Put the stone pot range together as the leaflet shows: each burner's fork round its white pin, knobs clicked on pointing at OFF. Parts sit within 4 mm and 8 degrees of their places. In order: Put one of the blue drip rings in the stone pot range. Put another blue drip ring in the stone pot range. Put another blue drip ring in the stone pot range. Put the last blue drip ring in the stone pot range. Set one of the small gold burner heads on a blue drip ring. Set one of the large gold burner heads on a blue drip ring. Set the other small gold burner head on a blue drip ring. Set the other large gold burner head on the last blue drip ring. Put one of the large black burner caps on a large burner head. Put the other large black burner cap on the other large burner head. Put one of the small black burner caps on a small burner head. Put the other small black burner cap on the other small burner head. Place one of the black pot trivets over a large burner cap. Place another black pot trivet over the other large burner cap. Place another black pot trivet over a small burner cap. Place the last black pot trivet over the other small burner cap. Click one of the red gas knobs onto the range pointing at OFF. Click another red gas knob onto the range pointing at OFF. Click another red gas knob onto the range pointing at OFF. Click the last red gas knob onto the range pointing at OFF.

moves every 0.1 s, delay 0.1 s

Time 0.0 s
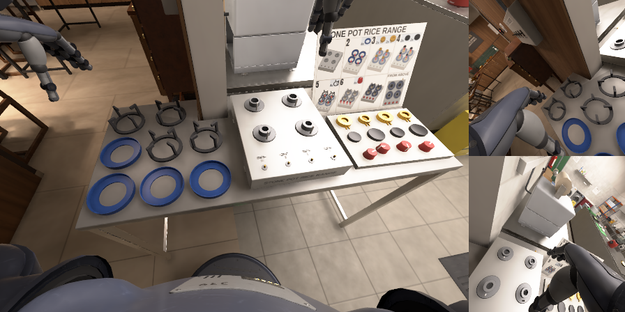C555 R544544359500600500509500600096t515488623i521606624m504606625r487607622l472604602e604530294 L408558341500600500491500400096t515512623i521394624m504394625r487393622l472396602e366559268

hold
L504499495
L509498488
L516497477
L524497466
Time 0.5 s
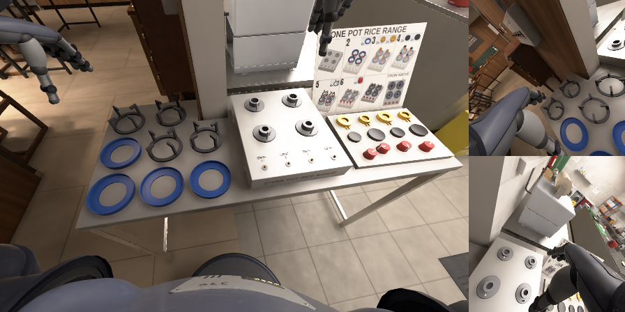C555 R544544359500600500509500600096t515488623i521606624m504606625r487607622l472604602e604530294 L411558338500600500491500400096t515512623i521394624m504394625r487393622l472396602e365558267

L529499460
L529500459
L525501466
L518503475
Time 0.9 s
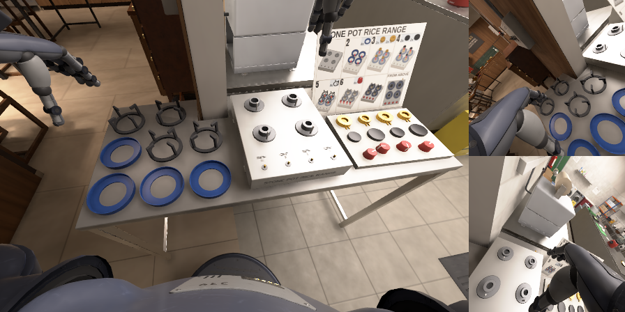C555 R544544359500600500509500600096t515488623i521606624m504606625r487607622l472604602e604530294 L423557322499600501491501400096t515512623i521394624m504394625r487393622l472396602e364555263

L510503486
L504501494
hold
hold
